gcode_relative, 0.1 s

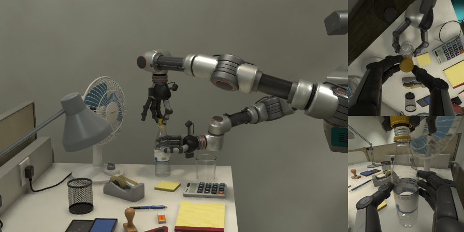R 727 217 112, 60 80 0, 80 -60 1, 50, tips 0 -35 144, 23 33 146, 0 33 146, -23 32 146. L 734 228 228, 0 0 -100, -93 36 0, 21, tips 0 20 144, 23 -15 146, 0 -18 146, -23 -77 146. Base. Camera -126 1886 670, 42 -88 -22, -90 -43 -1

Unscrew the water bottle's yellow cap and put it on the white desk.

T1 G91 G1 X0.0 Y0.0 Z0.0 A0.0 B0.0 C0.0 S35.5
T2 G91 G1 X0.0 Y0.0 Z0.0 A0.0 B0.0 C0.0 S5.7
